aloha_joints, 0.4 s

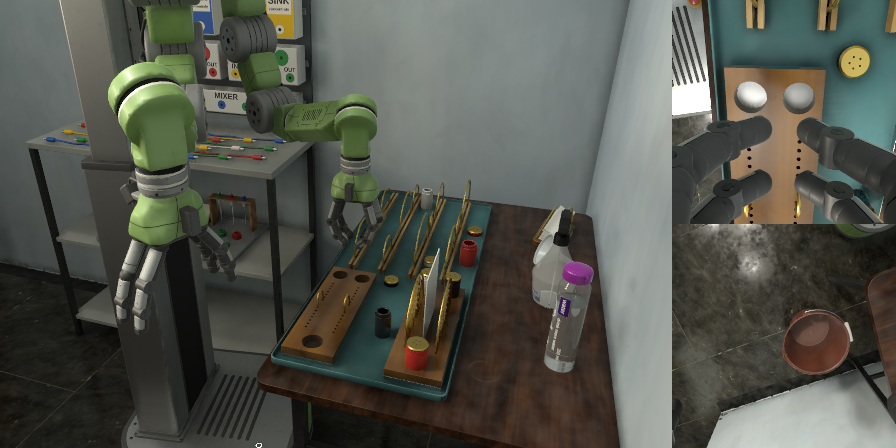R joints 70 -32 83 63 116 153 -16, 202 -536 275, 0 1 -100, 48 88 0, 126, tips 18 -74 147, 18 74 147, -18 74 147, -18 -74 147. L joints -43 6 12 88 131 133 -16, 378 -84 133, 0 -1 -100, 99 -17 0, 14, tips 18 15 147, 18 -15 147, -18 -15 146, -18 15 147. Torso joints 781. Base. Camera 511 -1138 698, -14 88 -45, 99 16 -1
[-0.753, 0.102, 0.213, 1.529, 2.291, 2.328, -0.275, 0.11, 0.018, 0.015, 0.147, 0.018, -0.015, 0.147, -0.018, -0.015, 0.146, -0.018, 0.015, 0.147, 1.226, -0.552, 1.456, 1.091, 2.023, 2.665, -0.272, 1.00, 0.018, -0.074, 0.147, 0.018, 0.074, 0.147, -0.018, 0.074, 0.147, -0.018, -0.074, 0.147, 0.781, 0.000, 0.000, 0.000]

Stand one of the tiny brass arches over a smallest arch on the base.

[-0.517, 0.042, 0.291, 1.553, 2.223, 2.414, -0.575, 0.11, 0.018, 0.015, 0.147, 0.018, -0.015, 0.147, -0.018, -0.015, 0.146, -0.018, 0.014, 0.147, 1.226, -0.551, 1.456, 1.091, 2.023, 2.664, -0.272, 1.00, 0.018, -0.074, 0.147, 0.018, 0.074, 0.147, -0.018, 0.074, 0.147, -0.018, -0.074, 0.147, 0.781, 0.000, 0.000, 0.000]
